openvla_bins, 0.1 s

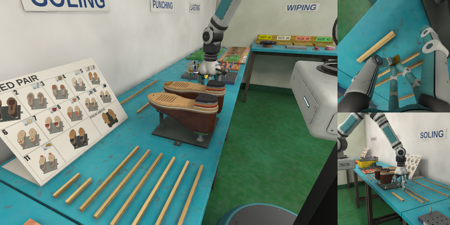R 191 -108 903, 1 88 48, -91 -19 37, 10, tips 0 -13 146, 90 -29 145, 8 11 146, -7 9 146, -90 -30 144. Base. Camera 1209, -1 -88 -48

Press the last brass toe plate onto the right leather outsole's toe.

125 114 117 128 128 128 0 128 128 128 128 128 128 128 128 128 128 128 128 128 128 128 128 128 128
